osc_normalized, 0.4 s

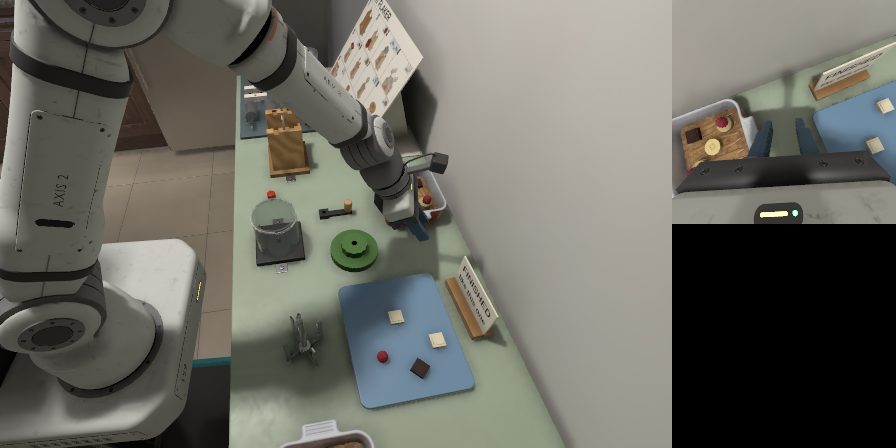R 612 166 84, 51 -10 -85, -20 -98 -1, 32. Camera 416 -259 626, 5 63 -77, 100 -8 -1

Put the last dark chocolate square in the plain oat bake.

[-0.111, -0.557, -0.048, -0.003, 0.009, -0.286, 0.41]
